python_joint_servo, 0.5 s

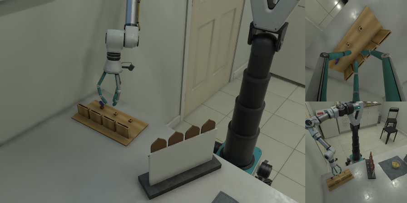R joints 71 81 -118 104 61 -31 29, 446 -516 863, 27 6 -96, 95 17 28, 36, tips 0 -25 200, 21 12 199, -21 12 199. Torso joints 544. Base. Camera 1206 256 1682, -65 -46 -61, -57 82 -1
arm.servo_j([1.244, 1.421, -2.066, 1.821, 1.062, -0.548, 0.510])
arm.gripper.move(0.036)
arm.move_thumb(0.000, -0.025, 0.200)
arm.move_index(0.021, 0.012, 0.199)
arm.move_middle(-0.021, 0.012, 0.199)
torso.move(0.544)
base.move(0.000, 0.000, 0.000)

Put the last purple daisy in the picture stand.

arm.servo_j([1.215, 1.443, -2.039, 1.655, 1.270, -0.516, 0.394])
arm.gripper.move(0.037)
arm.move_index(0.022, 0.013, 0.200)
arm.move_middle(-0.021, 0.013, 0.200)
